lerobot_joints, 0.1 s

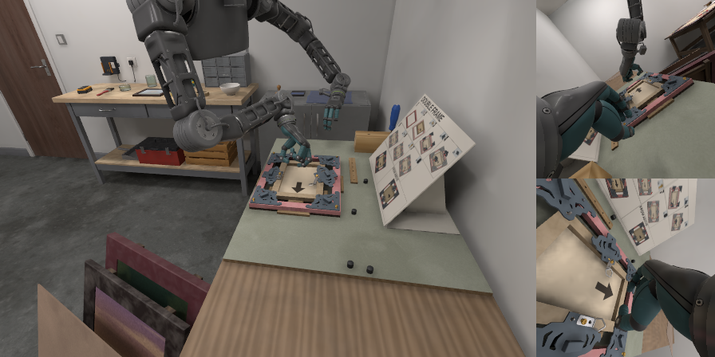R joints 21 17 -79 105 -17 -113 60, 322 -72 934, -10 -56 -83, 100 -5 -8, 17, tips 17 24 107, 17 69 108, 6 43 74, -10 40 66. L joints 16 73 -60 100 -35 44 67, 347 261 957, 5 -40 -92, -12 91 -40, 18, tips 15 -30 125, 23 -63 125, 7 -63 125, -10 -40 66. Torso joints 550. Base. Camera 646 -840 1392, -41 75 -52, 89 45 -5
{"right_j1.pos": 20.7, "right_j2.pos": 16.9, "right_j3.pos": -78.7, "right_j4.pos": 104.7, "right_j5.pos": -17.4, "right_j6.pos": -113.3, "right_j7.pos": 59.7, "right_grip.pos": 18, "right_thumb_x.pos": 17.1, "right_thumb_y.pos": 24.3, "right_thumb_z.pos": 106.8, "right_index_x.pos": 17.1, "right_index_y.pos": 69.2, "right_index_z.pos": 107.8, "right_middle_x.pos": 6.2, "right_middle_y.pos": 43.2, "right_middle_z.pos": 74.1, "right_ring_x.pos": -9.8, "right_ring_y.pos": 39.9, "right_ring_z.pos": 66.0, "left_j1.pos": 16.5, "left_j2.pos": 73.1, "left_j3.pos": -59.5, "left_j4.pos": 99.6, "left_j5.pos": -35.0, "left_j6.pos": 44.1, "left_j7.pos": 66.9, "left_grip.pos": 18, "left_thumb_x.pos": 15.0, "left_thumb_y.pos": -30.5, "left_thumb_z.pos": 124.8, "left_index_x.pos": 23.5, "left_index_y.pos": -62.9, "left_index_z.pos": 125.4, "left_middle_x.pos": 6.6, "left_middle_y.pos": -63.0, "left_middle_z.pos": 125.3, "left_ring_x.pos": -9.9, "left_ring_y.pos": -39.7, "left_ring_z.pos": 66.2, "t1.pos": 550.1, "forward.pos": 0.0, "left.pos": 0.0, "turn_left.pos": 0.0}

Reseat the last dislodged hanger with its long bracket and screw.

{"right_j1.pos": 19.8, "right_j2.pos": 16.4, "right_j3.pos": -75.6, "right_j4.pos": 104.0, "right_j5.pos": -17.3, "right_j6.pos": -112.6, "right_j7.pos": 66.9, "right_grip.pos": 18, "right_thumb_x.pos": 17.1, "right_thumb_y.pos": 24.7, "right_thumb_z.pos": 107.2, "right_index_x.pos": 17.0, "right_index_y.pos": 69.2, "right_index_z.pos": 107.7, "right_middle_x.pos": 6.2, "right_middle_y.pos": 43.2, "right_middle_z.pos": 74.2, "right_ring_x.pos": -9.9, "right_ring_y.pos": 40.3, "right_ring_z.pos": 65.2, "left_j1.pos": 16.5, "left_j2.pos": 73.2, "left_j3.pos": -59.5, "left_j4.pos": 99.7, "left_j5.pos": -35.0, "left_j6.pos": 44.1, "left_j7.pos": 67.0, "left_grip.pos": 18, "left_thumb_x.pos": 15.1, "left_thumb_y.pos": -31.1, "left_thumb_z.pos": 124.3, "left_index_x.pos": 23.5, "left_index_y.pos": -63.0, "left_index_z.pos": 125.4, "left_middle_x.pos": 6.6, "left_middle_y.pos": -63.1, "left_middle_z.pos": 125.3, "left_ring_x.pos": -9.9, "left_ring_y.pos": -39.8, "left_ring_z.pos": 65.7, "t1.pos": 549.3, "forward.pos": 0.0, "left.pos": 0.2, "turn_left.pos": 0.0}
